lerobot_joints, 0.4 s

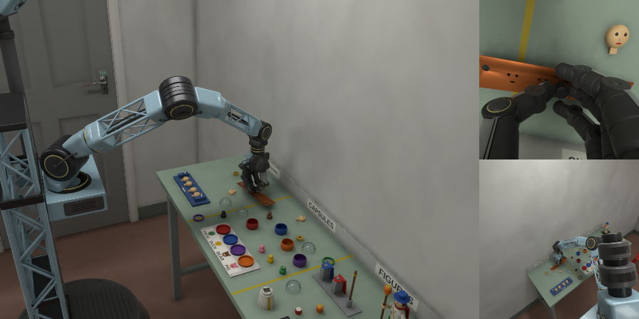R joints 33 56 44 87 137 -55 98, 811 -68 44, 0 1 -100, -28 96 1, 14, tips 0 -16 175, 30 3 175, 0 21 179, -30 2 176. Torso joints 461. Base. Camera 14 -1658 1138, 36 80 -47, 92 -40 2
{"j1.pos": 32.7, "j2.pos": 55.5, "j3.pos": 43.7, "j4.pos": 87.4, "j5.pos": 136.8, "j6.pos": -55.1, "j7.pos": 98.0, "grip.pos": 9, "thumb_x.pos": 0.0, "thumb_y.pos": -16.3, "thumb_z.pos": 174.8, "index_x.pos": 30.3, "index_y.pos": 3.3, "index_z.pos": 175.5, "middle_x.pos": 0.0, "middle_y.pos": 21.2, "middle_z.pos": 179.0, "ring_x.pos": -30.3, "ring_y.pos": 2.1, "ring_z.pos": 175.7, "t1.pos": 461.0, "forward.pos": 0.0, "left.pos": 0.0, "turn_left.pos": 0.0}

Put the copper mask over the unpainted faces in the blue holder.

{"j1.pos": 37.5, "j2.pos": 47.2, "j3.pos": 48.3, "j4.pos": 98.3, "j5.pos": 131.7, "j6.pos": -47.5, "j7.pos": 89.4, "grip.pos": 0, "thumb_x.pos": 0.0, "thumb_y.pos": -7.2, "thumb_z.pos": 171.8, "index_x.pos": 30.3, "index_y.pos": 2.8, "index_z.pos": 175.5, "middle_x.pos": 0.0, "middle_y.pos": 7.0, "middle_z.pos": 174.3, "ring_x.pos": -30.3, "ring_y.pos": 1.0, "ring_z.pos": 175.7, "t1.pos": 461.0, "forward.pos": -0.1, "left.pos": 0.0, "turn_left.pos": 0.0}
